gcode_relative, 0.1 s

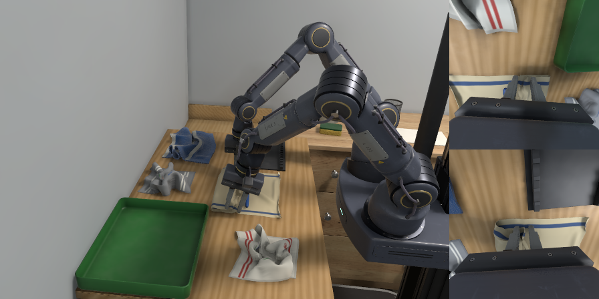R 498 -95 16, 0 0 -100, -100 1 0, 19. L 500 127 21, 24 0 -97, 97 -1 24, 26. Base. Camera 419 1105 706, 10 -88 -46, -99 -12 2

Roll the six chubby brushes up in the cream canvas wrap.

T1 G91 G1 X0.0 Y0.0 Z0.0 A0.0 B0.0 C0.0 S15.6
T2 G91 G1 X-0.7 Y-0.8 Z-0.2 A0.0 B0.0 C0.0 S23.1
